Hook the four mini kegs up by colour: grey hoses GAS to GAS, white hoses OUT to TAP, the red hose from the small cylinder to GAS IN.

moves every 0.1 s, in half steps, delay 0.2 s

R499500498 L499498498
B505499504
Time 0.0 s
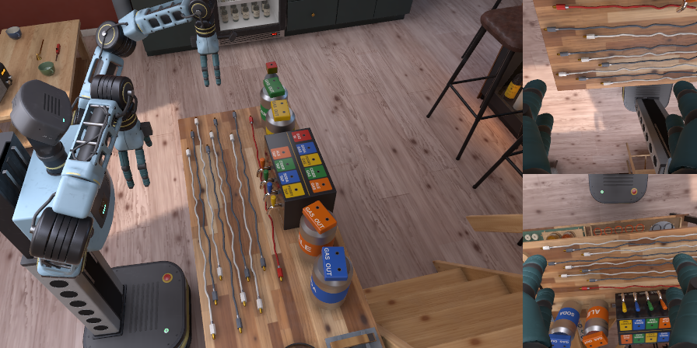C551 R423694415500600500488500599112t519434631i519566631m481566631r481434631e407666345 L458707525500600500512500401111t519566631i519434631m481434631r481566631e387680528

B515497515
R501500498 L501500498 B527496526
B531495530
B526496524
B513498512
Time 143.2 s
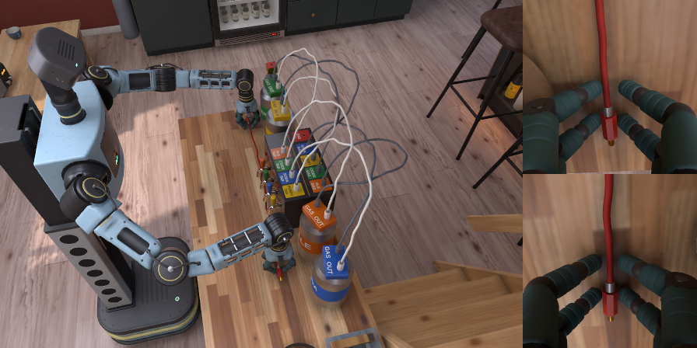C551 R509803398500600501599500513011t518486631i519514631m481516631r481485631e437746370 L482803562500600499401500487012t519514631i519486631m481484631r481515631e406741559

Rt500524486i500465476m500462476r500537476 Lt500475484i500537473m500540472r500458471
R498496500t500524486i500466475m500461474r500538474 L500500500t500481490i500529482m500532481r500466480
R498484500t500521488i500469479m500464478r500534478 L500488500t500484492i500524486m500527486r500471485
R494470499m500465478 L494472499m500527485r500470484
R490456498 L482458498
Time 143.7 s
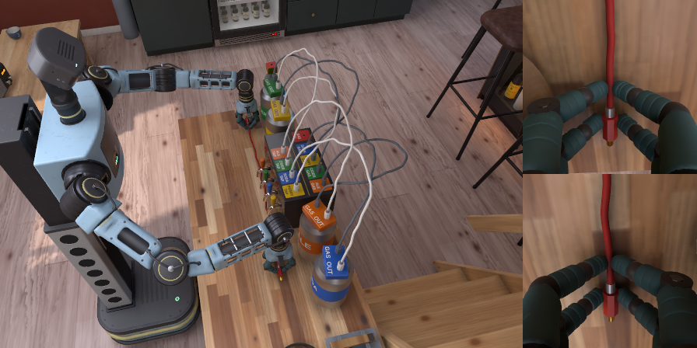C551 R509803399500600501599500513002t518491629i519509629m481514630r481487630e438746370 L482803562500600499401500487002t519509630i519491630m481487630r481513631e406741558

R477458495t500520488i500470480r500533479 L462458494r500471484
R465466492 L443466490m500527486r500471485e452496541
R457480491t500520489m500466479 L430480485t500485492i500524487
R453490490 L424490484i500523487m500526486
R457498491 L430498485r500472485
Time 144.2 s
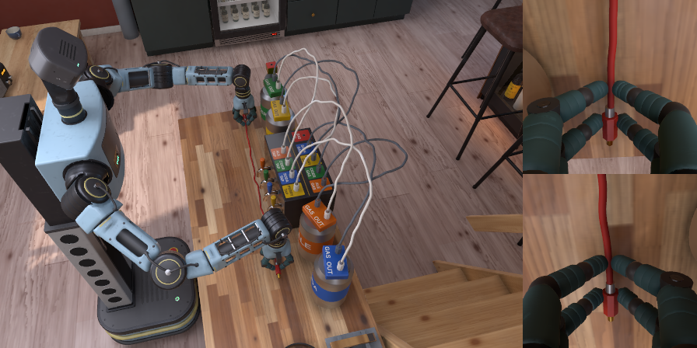C551 R506797398500600501599500513002t518491629i519509629m481514630r481487630e436745366 L478797561501600499401501487002t519509630i519491630m481487631r481513631e401740563

R467500493 L443500490t500485493
R478498495 L463500492i500522488m500526487
Lr500473486
Lt500486493m500525487
hold
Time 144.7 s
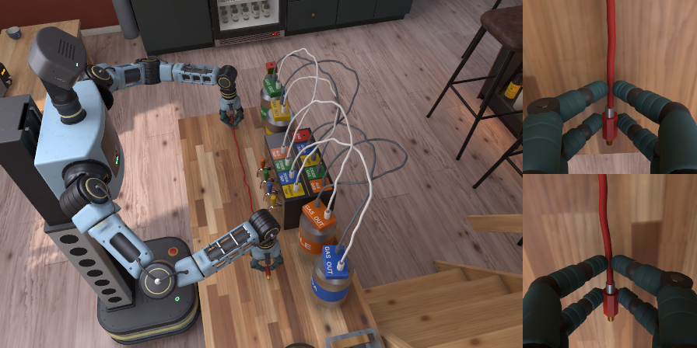C551 R499796397500600501599500513002t518491629i519509629m481514630r481487630e431746360 L466796558501600499401501487002t519510630i519491630m481487631r481513631e389740570

Li500521489m500525488r500474487
Rr500533480
Lm500524488
hold
R498500498 Lt500487494
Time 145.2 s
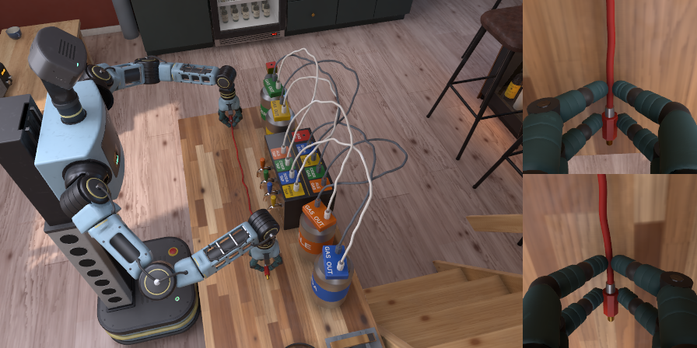C551 R498796397500600501599500513002t518491629i519509629m481514630r481487630e431746360 L465796558500600499401500487003t519510630i519491630m481487631r481513631e389740571

Ri500471481 Li500520489
Lr500475487
hold
Rr500532480
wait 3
R498498498 B500501500
R499498494 L499498496 B500502500
R500498490 L500498492i500520490 B500504500
R501498488 L501500488 B500506500
R501498484 L501500484m500523489 B500507500
R502498480 L502500482r500475488 B500508500
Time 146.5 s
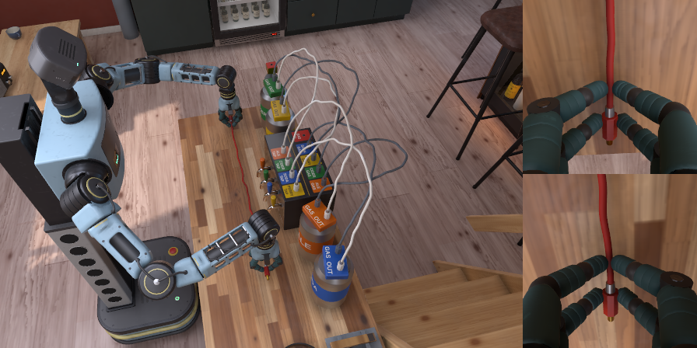C551 R498796396500600501599500513002t518491629i519509629m481514630r481487630e430745360 L465796558500600499401500487003t519510630i519491630m481487631r481513631e389740571

R503498476 L503498476 B500510500
R504500472 L504498472 B500511500
R504498470 L504498470i500519490 B500512500
R505498466 L505500468r500476488 B500513500
R506498464 L505498466t500488494m500522489 B500515500
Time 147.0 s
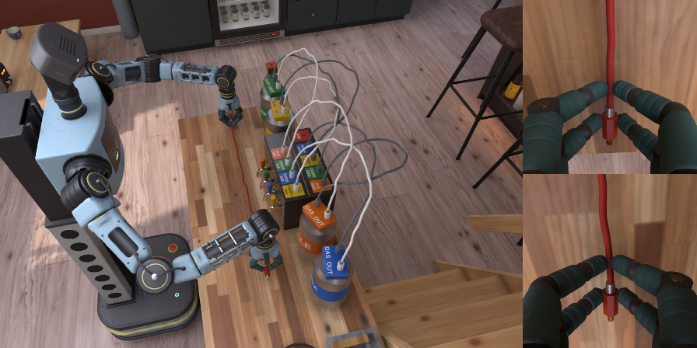C551 R498796397500600501599500513001t518491629i519509629m481514630r481487630e429745364 L465796559500600499401500487003t519510630i519491630m481486631r481513631e389741575

R506498462 L506500462 B500516500
R506498462 L506500460 B499516500
R506498460 L506500460t500487494m500523489 B499516500
R507498457 L507498457r500475488 B500516500
R507498457 L507498457 B500517500
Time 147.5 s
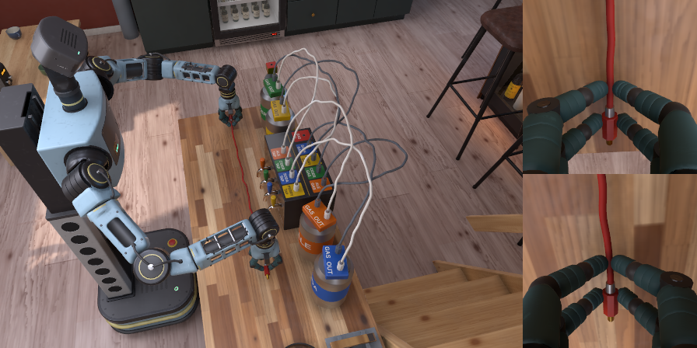C551 R498796397500600501599500513001t518491629i519509629m481514630r481487630e426743369 L465796559500600499401500487003t519510630i519491630m481486631r481513631e390743580

R509500457 L507498457 B500517500
R507498457 L507498459r500476488 B500517500
R507496457 L507498459t500488494m500522489 B500517500
R507498457 L507498459 B500517500
R507498459 L507500459 B500516500
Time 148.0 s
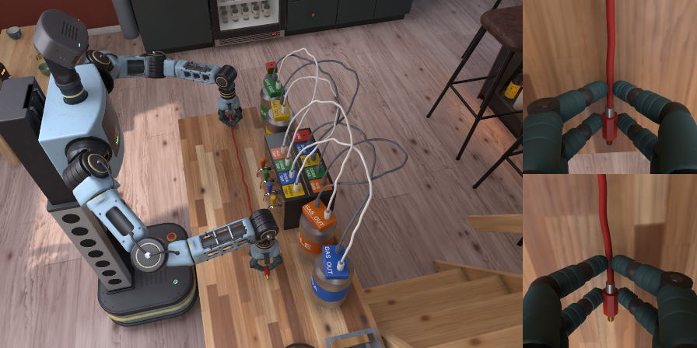C551 R498796397500600501599500513001t518491629i519509629m481514630r481487630e424742376 L465796559500600499401500487003t519510630i519491630m481486631r481513631e392744585

R506498460 L506500460 B500516500
R506498462 L506500462t500487494 B499515500
R505498466 L506498464m500523489 B499514500
R503498468m500467480 L505498468 B500513500
R504498470t500519489 L504498470 B500512500
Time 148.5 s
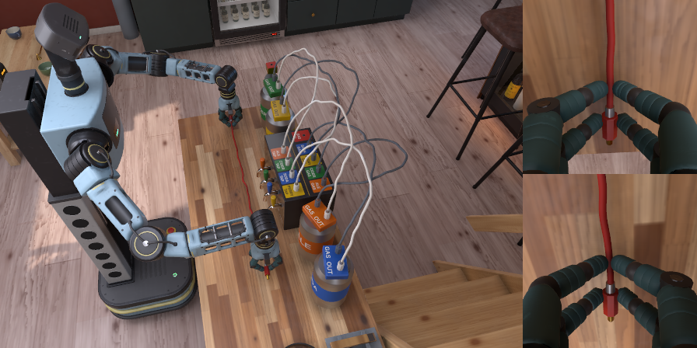C551 R498796397500600501599500513001t518491629i519509629m481514630r481487630e422740384 L465796559500600499401500487003t519510630i519491630m481486631r481513631e394746589

R506498473 L505500475m500522489 B500510500
R503498476 L503500476t500488494 B500509501
R501498478t500520489m500466479r500533480 L503498478 B500508500
R500498482i500470480r500533479 L502498482 B500506500
R501498488 L501498488 B500505500
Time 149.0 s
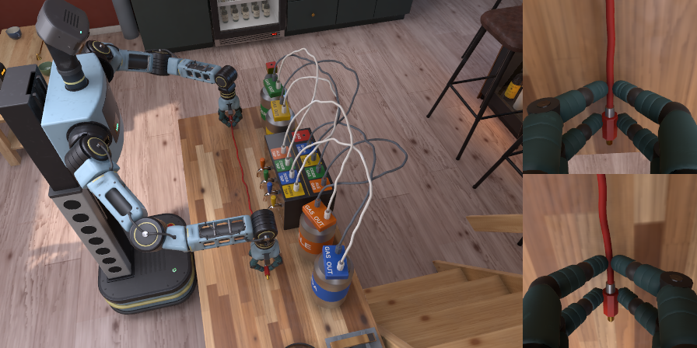C551 R499796397500600501599500513001t518491629i519509629m481514630r481487630e422739390 L465796559500600499401500487003t519510630i519491630m481486631r481513631e395747592

R500498492 L500498492t500487494
R499498496 L499498496m500523489 B500502500
R498498498i500471481r500533480 L498498498
hold
Lm500522489
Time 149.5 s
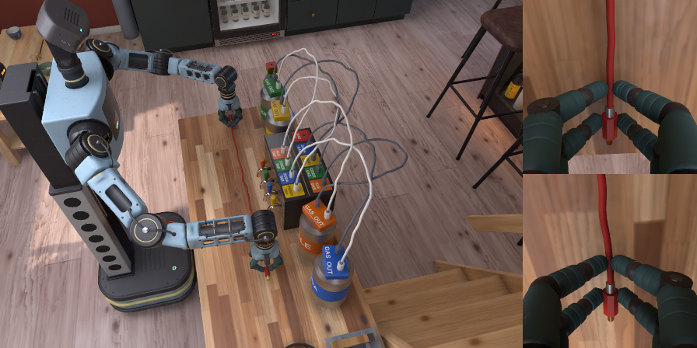C551 R499796396500600501599500514001t518491629i519509629m481514630r481487630e422739392 L465796558500600499401500487003t519510630i519491630m481486631r481513631e396747593

Rt500519489r500532480
Lt500488494
hold
Rt500520489r500533479
Ri500470480
Lt500487494
Lm500523489
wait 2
R496486501i500471481r500533480 L496488501m500522489
R496472501498502500500 L496474501
R493446505497508497500 L494446499495494495500
R492424510493516494500t500519489 L494420499492488490500
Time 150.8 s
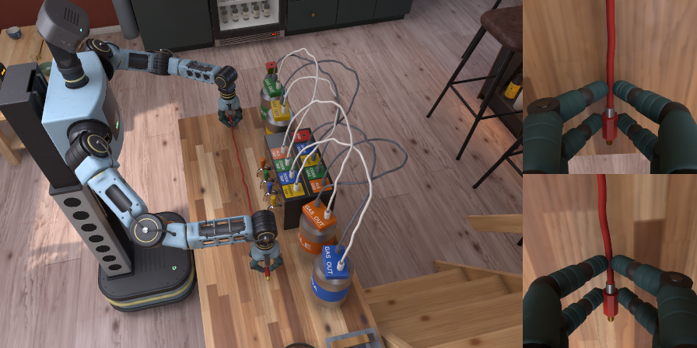C551 R499796396500600501599500513001t518491629i519509629m481514630r481487630e422739392 L465796558500600499401500487003t519510630i519491630m481486631r481513631e396747593

R489406524494530489500r500532480 L493390503484476480500
R485402540496540481500 L492368509477466473500t500488494
R484402556502546472500r500533479 L492354519472458467500
R479408567506546464500t500520489i500470480 L488348526471454465500
R479412577511544459500 L489346534471452463500t500487494
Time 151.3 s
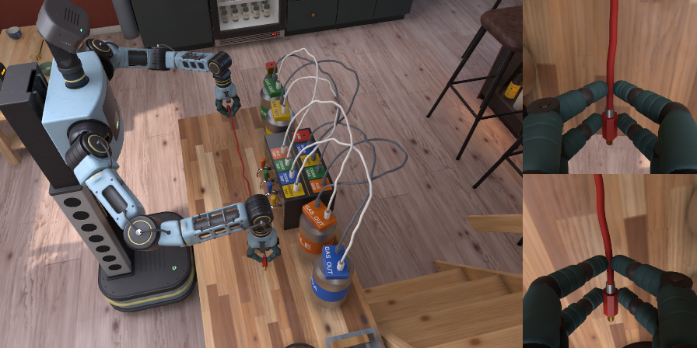C551 R498783398504600498600496503001t518491629i519509629m481514630r481487630e419735388 L465782557508600494403506478003t519510630i519491630m481486631r481513631e394744597

R476416585516542456500 L487348542471450463500m500523489
R476420595523540452500 L485354550472450461500
R474426603530536447500 L484364556472448459500e448476542
R473436605535534444500 L485382560472448457500
R475444607541530441500 L489404561473448455500m500522489
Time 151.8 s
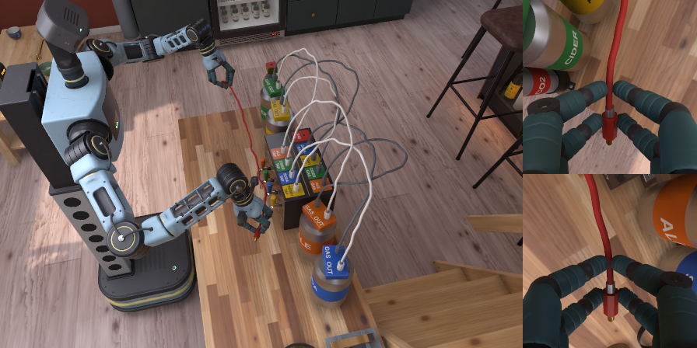C551 R495763414532595498589469468001t518491629i519509629m481514630r481487630e411733381 L463748564539590481421523443003t519510630i519491630m481487631r481513631e385740606

R479458608546528440500i500471481e460514487 L505430560473448453500
R484470611548526441500 L524452558474448451500
R493480617551524441500t500519489r500532480 L546468555474450449500
R500484623555524442500 L561476550474450447500
R505486630557524443500 L570484544475450446500
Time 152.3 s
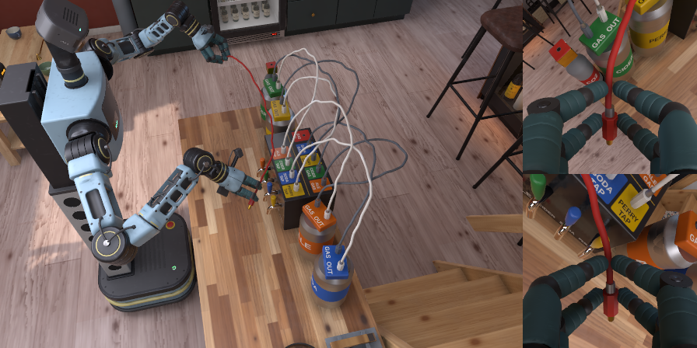C551 R491752436568573509562450439001t518491629i519509629m481514630r481487630e403734378 L464729576571569486456528415003t519510630i519491630m481486631r481513631e373739612

R508486635559524443500i500470480r500533479 L576488537473452443500
R513486642561522446500t500520489 L578492529475456444500
R518484645560518451500e496618651 L575496522477460446500
R527482643554514458500e504590652 L566500514479466453500
R539478635548510465500e515562648 L556502506483472457500
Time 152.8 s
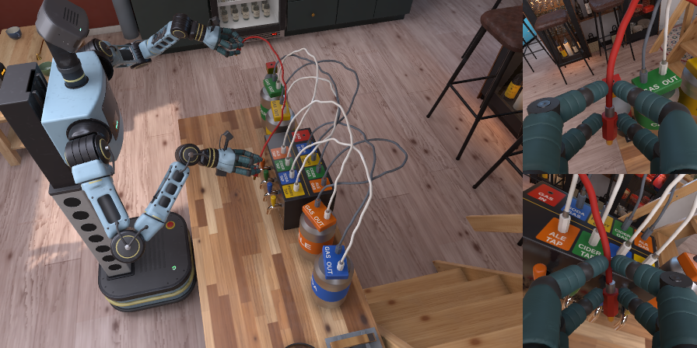C551 R494749461592536516530461413001t518491629i519509629m481514630r481487630e402759395 L479725586593537505497519402003t519510630i519491630m481486631r481513631e371750606

R561476624540504474500e534536638 L546506496487480466500
R586476613535500481500e553510626 L537506488490488471500
R611478602527496487500e572486614 L536506483494494478500
R625482592522494491500t500519489i500471481e578468603 L539506482496498483500
R621492573518492494500r500533480e572460585 L544508485497498487500
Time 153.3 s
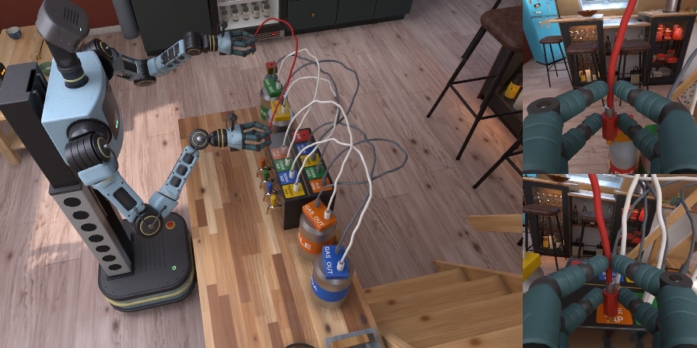C551 R504744488598508516517487402001t518491629i519509629m481514630r481487630e406772424 L490724588597512519519505402003t519510630i519491630m481486631r481513631e376761593

R605502553513494497500e557460567 L551512491498500491500
R583516532509494498500i500471480r500533479e541468548 L554520495499500494500
R563524520e529474535 L553526501
R543526511t500520489e519482525 L542524503
R528522504i500470480e513488517 L530518504
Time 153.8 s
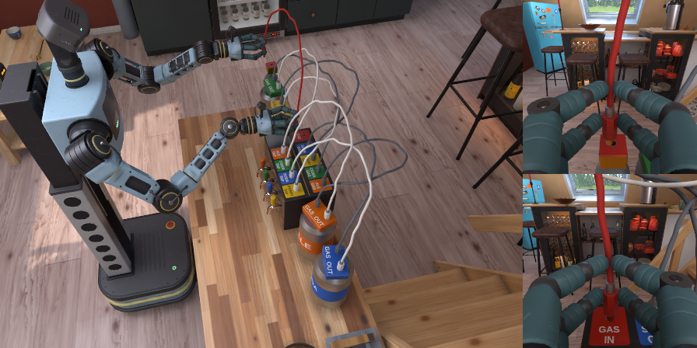C551 R527743502598501520520499402001t518491629i519509629m481514630r481487630e419765441 L500727586598504520520501402003t519510630i519491630m481486631r481513631e381764586

R514512501e508492510
Re505496505
hold
Ri500471480 Li500518491
hold
